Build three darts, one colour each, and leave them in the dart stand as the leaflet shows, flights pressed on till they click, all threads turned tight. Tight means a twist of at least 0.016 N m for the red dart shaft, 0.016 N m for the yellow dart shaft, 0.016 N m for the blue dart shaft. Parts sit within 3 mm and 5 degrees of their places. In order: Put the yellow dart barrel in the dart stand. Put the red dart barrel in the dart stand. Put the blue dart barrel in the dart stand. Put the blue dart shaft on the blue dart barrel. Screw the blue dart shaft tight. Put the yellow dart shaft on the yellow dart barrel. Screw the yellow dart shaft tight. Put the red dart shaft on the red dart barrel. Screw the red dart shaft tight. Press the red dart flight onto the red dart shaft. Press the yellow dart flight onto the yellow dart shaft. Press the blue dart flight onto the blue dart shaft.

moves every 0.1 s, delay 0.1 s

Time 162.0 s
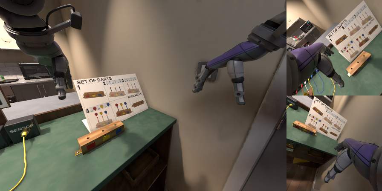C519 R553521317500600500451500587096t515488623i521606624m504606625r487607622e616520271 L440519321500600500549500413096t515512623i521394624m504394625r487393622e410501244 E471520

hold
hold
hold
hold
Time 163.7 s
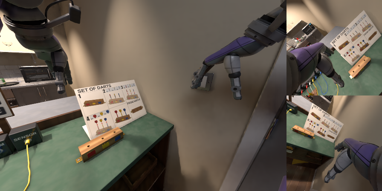C519 R552518320500600501451499587096t515488623i521606624m504606625r487607622e615517271 L439515323499600501549501413096t515512623i521394624m504394625r487393622e413511253 E471520

R500480500e501479498 L500481500e506489504
R500482501e501479498 L500483501499500500500e507491506
R500485501e502482500 L500486501e506493506
R499493501499500500500e501490503 L500495502e505501506
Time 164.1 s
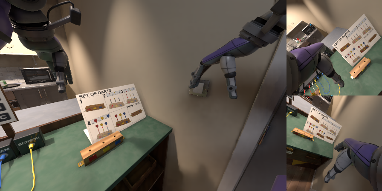C519 R551518322500600501451499587096t515488623i521606624m504606625r487607622e615517272 L438516325500600501549501413096t515512623i521394624m504394625r487393622e414516257 E471520

R499499501 Le503505504
R499501501 L499503501
L500499499500500500500
hold
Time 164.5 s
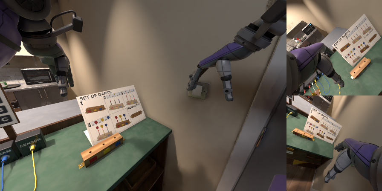C519 R550520323500600500451500587096t515488623i521606624m504606625r487607622e614517273 L437518326500600500549500413096t515512623i521394624m504394625r487393622e415519259 E471520

hold
E509502
E531507
E562515
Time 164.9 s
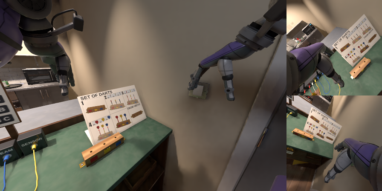C519 R552520322500600500453500588096t515488623i521606624m504606625r487607622e615517271 L439518327500600500547500412096t515512623i521394624m504394625r487393622e416519261 E472520

E596523
E624529
E642533
E647534
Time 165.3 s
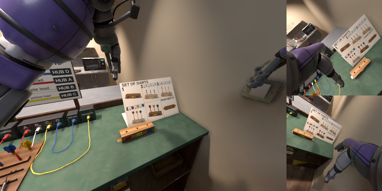C525 R585518294500600500491500600096t515488623i521606624m504606625r487607622e623515222 L484516343500600500509500400096t515512623i521394624m504394625r487393622e436516291 E495525

E637532
E618528
E588521
E552512
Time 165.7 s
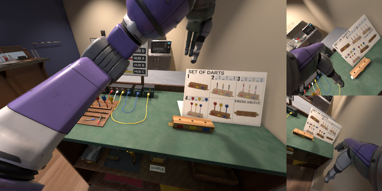C533 R607515238500600500546500589096t515488623i521606624m504606625r487607622e601512157 L549513335500600500454500411096t515512623i521394624m504394625r487393622e480513316 E528533

hold
hold
hold
hold
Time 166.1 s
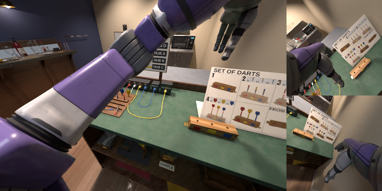C534 R608514225500600500557500582096t515488623i521606624m504606625r487607622e591511145 L562512328500600500443500418096t515512623i521394624m504394625r487393622e492513318 E535535

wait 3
Li499500500m500508500r500502501
Li497500500m500530494r500525500
Li495500500m501553474r501555484
Li495500500m502550454r502559458
Lm502529458r502537446
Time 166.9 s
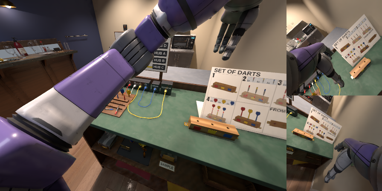C534 R608514225500600500557500582096t515488623i521606624m504606625r487607622e591511145 L562512328500600500443500418086t515512623i518395624m504428617r488423620e492513318 E535535

Lm501509476r501510465
Lr501501485
Lm500500498r501500496
hold
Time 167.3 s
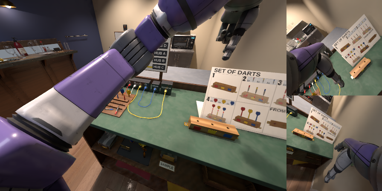C534 R608514225500600500557500582096t515488623i521606624m504606625r487607622e591511145 L562512328500600500443500418072t515512623i515395624m506457575r490459569e492513318 E535535

hold
hold
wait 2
R504509515500497500500 L484509505500494498500t500498501i500506502e483506510
R508518530500494500500 L469518511501488496500t500493502i500513502e466511519
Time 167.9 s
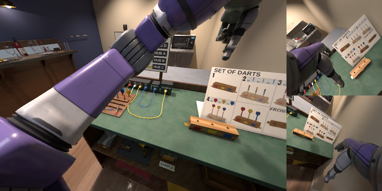C534 R608514225500600500557499582096t515488623i521606624m504606625r487607622e591511145 L562512328501600500443501418072t515512623i515395624m506456575r490460566e492513319 E535535

R509522539500492500500 L461523515501485495500t500488501i500516501e456510520
R509522539500492500500 L462523513501485496500t500487501i500512500e454506516
R510522537501493500500 L462521511501486496500i500509500e452500512
R510521536501493499500e505491509 L463520511501486496500i500512500e450495507
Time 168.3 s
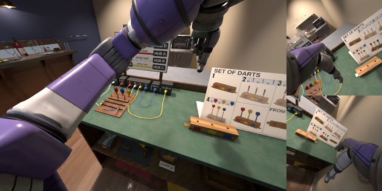C534 R612524241500600499548501588096t515488623i521606624m504606625r487607622e594506150 L546522333507600503462506408049t515498626i515412625m506456575r490460566e475517326 E535535

R510521538501492499500e506482522 L463522512501486495500t500496499i500511500e449492503
R510521539500492500500 L462522512501486496500t500492499i500511499e451492499
R510521539501492500500 L462520512501485495500t500491500i500512500e453489495
R510523538501492500500 L463523513501485496500t500491500i500512500e457495494
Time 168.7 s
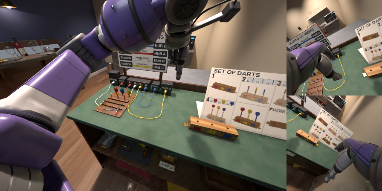C534 R616533257500600499537501593096t515488623i521606624m504606625r487607622e596498160 L530531339513599508483510402035t515491625i515426625m506456575r490460566e454514327 E535535

R510521537501493499500 L464521512501486496500t500490500i500507500e462501494
R509521537501493500500 L463522512501486496500t500490500i500505500
R509521538501492500500 L463522512502486495500t500489500
R510522538501492500500 L463523512502485495500t500488500
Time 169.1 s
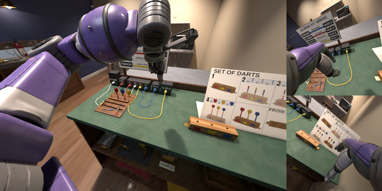C534 R620543272499600499527501596096t515488623i521606624m504606625r487607622e600493174 L515541344518598513505513401018t515480625i515436626m506456575r490460566e437516325 E535535

R510521537501493499500 L463521512501486496500t500495499i501506499m500500499r500500499
R510522538501492499500 L462522512501485496500t501485495i503516494m500500497r500500497
R510521538501492500500 L463522511502486496500t500499500i500501500m500501500r499500500
R510522538501493500500 L463522511502486496500t500492499i500504499m500500499r500500499
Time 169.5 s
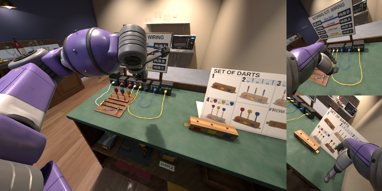C534 R624552288500600499516501599096t515488623i521606624m504606625r487607622e604494191 L499551349521596520527514405000t516466622i517447622m506456573r490460565e423523322 E535535

R510522538501493500500 L463522512501485496500t501488497i501508497m500500497r500500497
R510521538501492499500 L464522512501485495500t500502501i499493501m500500501r500500501
R510522538501492499500 L463522512502485495500t499507502i498489503m500500502
R508520535501493500500e501529537 L464522512502486496500
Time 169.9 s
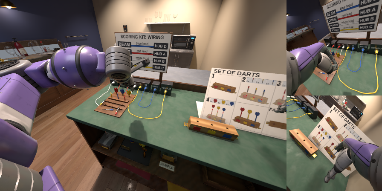C534 R629561304500600499504501600096t515488623i521606624m504606625r487607622e606502209 L483560355523594527548513413000t516463623i516444624m506457573r490460564e411529315 E535535

R505513522501496500500 L463522512502486496500
L464521511501486495500
L463521511502485495500
L462522511502485495500
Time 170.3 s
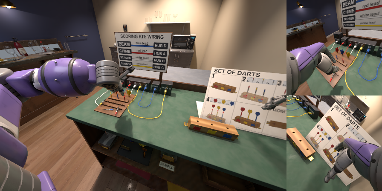C534 R630565312500600500499500600096t515488623i521606624m504606625r487607622e606509219 L468569360523591533565511425006t515468624i515438626m506456574r490460566e401532307 E535535

L464522512502486496500
L464522512501486496500
L464522512501485495500
L464522511502485495500
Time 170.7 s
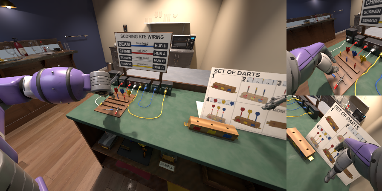C534 R631565312500600500499500600096t515488623i521606624m504606625r487607622e607509219 L452578365521589540580507441006t515469624i515438626m506456574r490460566e395533300 E535535

L463522511502486496500
L463522512502485496500
L464522512502485495500
L466521511502486495500e497503495
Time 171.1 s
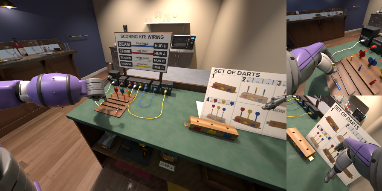C534 R631565312500600500499500600096t515488623i521606624m504606625r487607622e607509219 L436588371518587547592503460006t515469624i515438626m506456574r490460566e392532295 E535535

L478512506501492498500e497503497
L492504502500497500500e499501500
hold
hold
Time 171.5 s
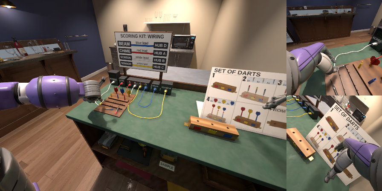C534 R630565311500600500499500600096t515488623i521606624m504606625r487607622e607509219 L429591373516585550595500469006t515469624i515438626m506456574r490460566e391532294 E535535

hold
hold
R500500500 L498508499500498500500
L497516499499496500500
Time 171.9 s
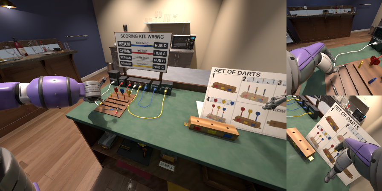C534 R630565311500600500499500600096t515488623i521606624m504606625r487607622e607509219 L429592373515585550595500470006t515469624i515438626m506456574r490460566e391532294 E535535

L498516500
L499513500500499500500
L499509500
L500508499
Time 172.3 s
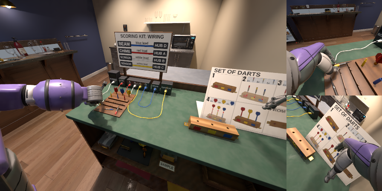C534 R630565312500600500499500600096t515488623i521606624m504606625r487607622e606509219 L428598373514586550596500473006t515469624i515438626m506456574r490460566e392533296 E535535

L500505500
L500502500
hold
hold
Lt500496500i500503500
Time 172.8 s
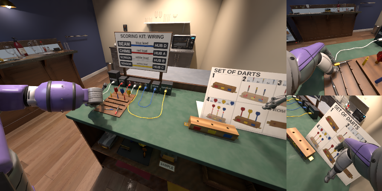C534 R630565312500600500499500600096t515488623i521606624m504606625r487607622e607509219 L428600373514586550596500473006t515469624i515438626m506456574r490460566e393533297 E535535

Lt500494500i501506500
hold
Lt500495500i501506500
Lt500495500i500506500
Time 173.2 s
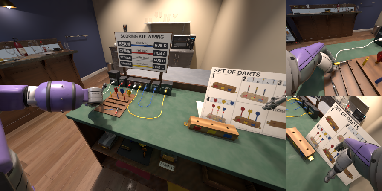C534 R630565312500600500499500600096t515488623i521606624m504606625r487607622e606509219 L428600373514586550596500473000t515463624i516443626m506456574r490460566e393533297 E535535

Lt500495500i501506500
Lt501497499i501505498
Lt501494497i501507497m500500497r500500497
Lt501492497i501508497
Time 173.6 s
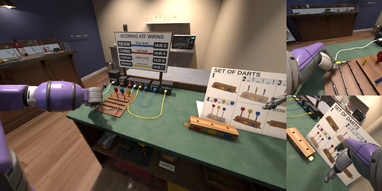C534 R630565312500600500499500600096t515488623i521606624m504606625r487607622e607509219 L428600373514586550596500473000t515460625i517448625m506456574r490460566e393533297 E535535

Lt500494499i501506499m500500497r500500497
Lt500494499m500500497r500500497
Lm500500497
Lm500500497r500499498
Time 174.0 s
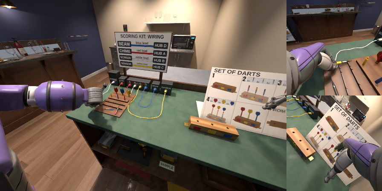C534 R630565312500600500499500600096t515488623i521606624m504606625r487607622e607509219 L428600373514586550596500473000t515458624i517449625m506456570r490460562e393533297 E535535

hold
Lt501496499m500500501
Li500504499r500500501
Lt501494498i500505498
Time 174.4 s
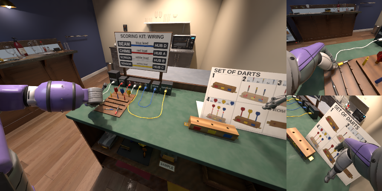C534 R630565312500600500499500600096t515488623i521606624m504606625r487607622e607509219 L428600373514586550596500473000t514459625i517450625m506456568r490459560e393533297 E535535

Lt502493498i501506498
Lt501495499i500502499
Lt501496499i500499500m500500502r500501502
Lt501496499m500500503r500501503
Lm500500504r500501503
Lr500500502
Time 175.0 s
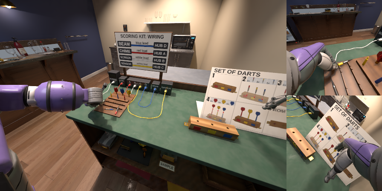C534 R630565312500600500499500600096t515488623i521606624m504606625r487607622e606509219 L428600373514586550596500473000t514461625i517450625m506456571r490460563e393533297 E535535

Lm500500502r500500502
Lt501496499
Li500499500
Lt501497499
hold
Li500498500
hold
hold
hold
hold
hold
hold
hold
hold
hold
Lt501497499
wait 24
L500497500t501498499i500497500
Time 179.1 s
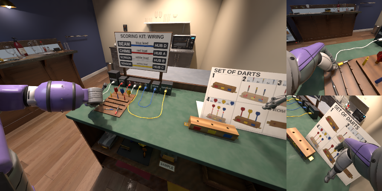C534 R630565312500600500499500600096t515488623i521606624m504606625r487607622e607509219 L428600373514586550596500473000t514461625i517450625m506456574r490460566e393533297 E535535

L500494499t500503499i499493501
L500492499t501508500i498485502
L500491501499499500500t501509499i498484501
L501492504497497500500t500507500
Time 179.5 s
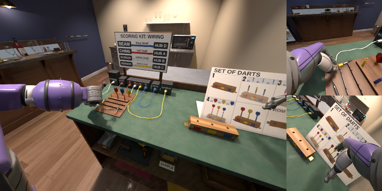C534 R630565312500600500499500600096t515488623i521606624m504606625r487607622e607509219 L428597373514586549596500473001t514466624i516443627m506456574r490460566e392533296 E535535

L502494507495496501500t500503500i500497498
L503497510491493502500i500500499
L504500512487491502500t500499500
L505502513487490502500e523503527
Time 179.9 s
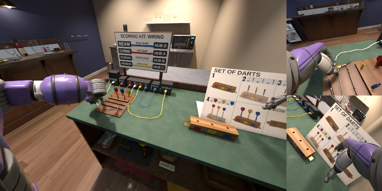C534 R630565312500600500499500600096t515488623i521606624m504606625r487607622e607509219 L428595376509591541598499481009t515471624i516436626m506456574r490460566e395534300 E535535

L505503511489491502500e523501524
L503504508492494502500e518499518
L501508503496497501500e510501509
L500509501
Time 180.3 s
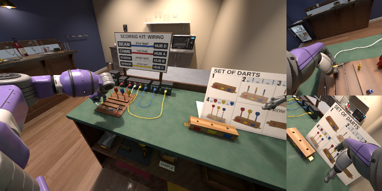C534 R631566312500600500499500600096t515488623i521606624m504606625r487607622e606509219 L430598379502596528600500492008t515470624i516436626m506456574r490460566e404535309 E535535

L500509500
L500505500500500500500
L500502500
hold
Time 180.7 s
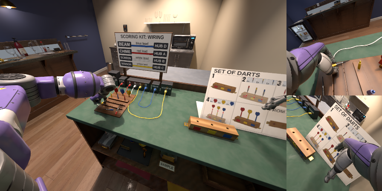C534 R631566312500600500499500600096t515488623i521606624m504606625r487607622e607509219 L430601379502596528600500493008t515470624i516436626m506456574r490460566e405536310 E535535

hold
Lt500496500i500505500
hold
Li500506500
Lt500496500i500506500
Li501506500
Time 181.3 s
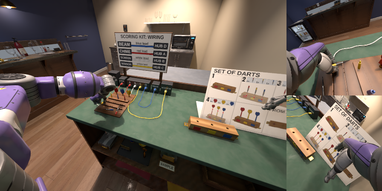C534 R631566312500600500499500600096t515488623i521606624m504606625r487607622e607509219 L430601379502596528600500493002t515466624i516441626m506456574r490460566e405536310 E535535

Lt500496500i501506499
Lt501499500
Lt501494498i501508497m500500499r500500499
Lt501489496i502512496m500500497r500500497
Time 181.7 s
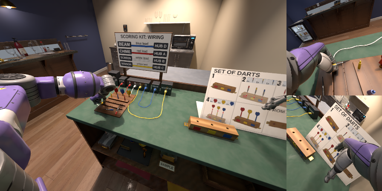C534 R631566312500600500499500600096t515488623i521606624m504606625r487607622e607509219 L430601379502596528600500493000t515465625i516445626m506456574r490460566e405536310 E535535

Lt501488496i502512496
Lt501488496m500500497r500500497
Li502513495m500500497r500500497
Lm500500497
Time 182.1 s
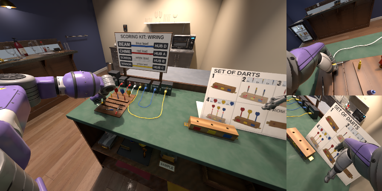C534 R631566312500600500499500600096t515488623i521606624m504606625r487607622e607509219 L430601379502596528600500493000t515464624i516446626m506456571r490460563e405536310 E535535

Lm500500497r500500497
hold
Lt500497499i500500499m500500502r500500501
Lt500505502i499492502m500500505r500500505
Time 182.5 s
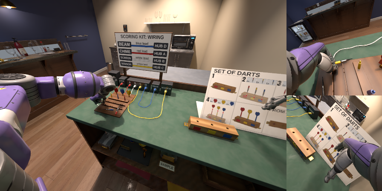C534 R631566312500600500499500600096t515488623i521606624m504606625r487607622e607509219 L430601379502596528600500493000t515459623i517453624m506456567r490460559e405536310 E535535

Lt501510502i498488501m500500506r500500505
Lt501511501i498489501r500500504
Lt500506500
Lm500500501
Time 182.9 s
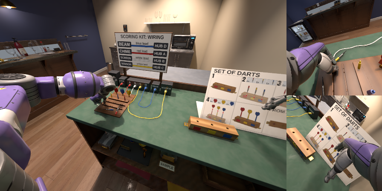C534 R631566312500600500499500600096t515488623i521606624m504606625r487607622e607509219 L430601379502596528600500493004t515467624i516441625m506456573r490460564e405536310 E535535

Lr500500501
Li500499500
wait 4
L500499500
L500497500
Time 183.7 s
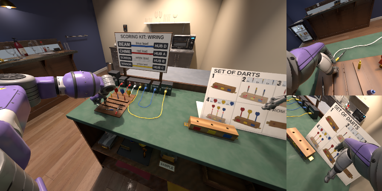C534 R631566312500600500499500600096t515488623i521606624m504606625r487607622e607509219 L430601379502596528600500493008t515469624i515438626m506456574r490460566e405536311 E535535

hold
hold
hold
L500491500
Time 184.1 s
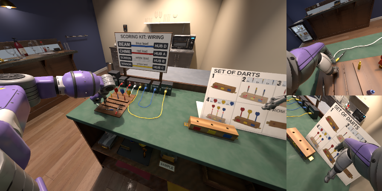C534 R631566312500600500499500600096t515488623i521606624m504606625r487607622e607509219 L430600379502596528600500493008t515469624i515438626m506456574r490460566e405536310 E535535

L499482501500502500500
L497477504500507501500
L494476507499512502500
L493476509499515503500
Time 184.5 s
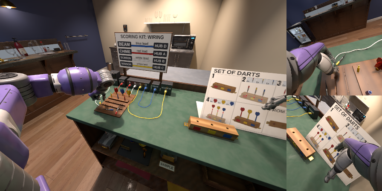C534 R631566312500600500499500600096t515488623i521606624m504606625r487607622e607509219 L429593380503596528599501486008t515469624i515438626m506456574r490460566e404535309 E535535

L492477509500515502500
L495485506500510501500
L498494502500504501500
hold
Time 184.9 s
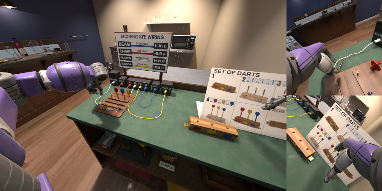C534 R631566312500600500499500600096t515488623i521606624m504606625r487607622e607509219 L427585383506596526595503469008t515469624i515438626m506456574r490460566e400533305 E535535

hold
hold
Lt500504501i499493501
Lt500517503i499479502
Lt500532501i499467500
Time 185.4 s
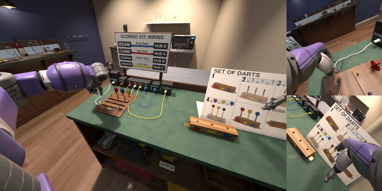C534 R631566312500600500499500600096t515488623i521606624m504606625r487607622e607509219 L427585383505596526595504469012t515472625i515434626m506456574r490460566e400533305 E535535

Lt500535498i500467497
Lt500526496i501478496
hold
hold
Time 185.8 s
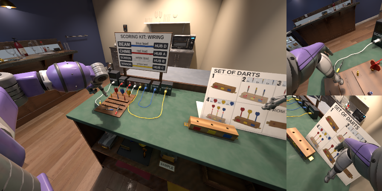C534 R631566312500600500499500600096t515488623i521606624m504606625r487607622e607509219 L427585383505596526595504469068t515509624i515397624m506456574r490460566e400533305 E535535

hold
Li500499500
hold
hold
L499502501499508501500t500492502i500503501
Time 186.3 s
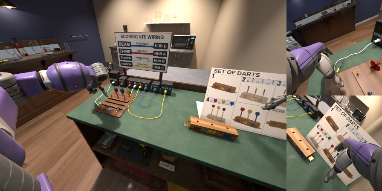C534 R631566312500600500499500600096t515488623i521606624m504606625r487607622e607509219 L427585383505596526595504469072t515512623i515394624m506456574r490460566e400533305 E535535

L498504502499516502500t501486502i500508502
L497504502500519502500t501485500i500511502
L498504502500518502500t500488495i500512500
L499504502499518503500t500490489i500511494
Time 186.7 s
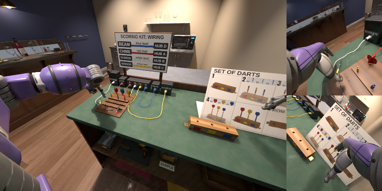C534 R631566312500600500499500600096t515488623i521606624m504606625r487607622e607509219 L426586384508597524586506449052t515497624i515404626m506456574r490460566e397533302 E535535

L498504502499519503500t501489484i500511489
L498504502500519502500t501491487i501511483
L498504502500518502500t501489492i501510488
L498504502499518502500t500490497i501510493
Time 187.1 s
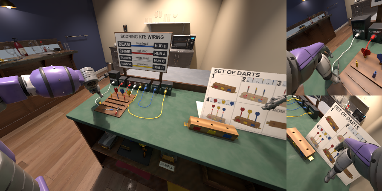C534 R631566312500600500499500600096t515488623i521606624m504606625r487607622e607509219 L426588385510597520569508428030t517484608i516421611m506456574r490460566e393533297 E535535

L498504502499519502500t501489499i501510499
L498504502500519503500t501492500i502512500e493501490
L498504502500519503500i501505500e494502491
L498504502499518502500t500497500i500505500e495501493
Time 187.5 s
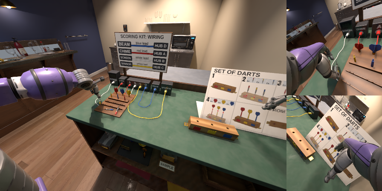C534 R630565312500600500499500600096t515488623i521606624m504606625r487607622e607509219 L425590385511598516546510412011t517472606i518434608m506456574r490460566e390532293 E535535

L498504503499518502500t499504500i500501500e497500495
L498504503499519502500t499503499i500505499m500500498r500500499
L498505502499519503500t500499500i500501500m499500500r500499500
L498504502500518503500t500499500i500501500m500500501r500499500
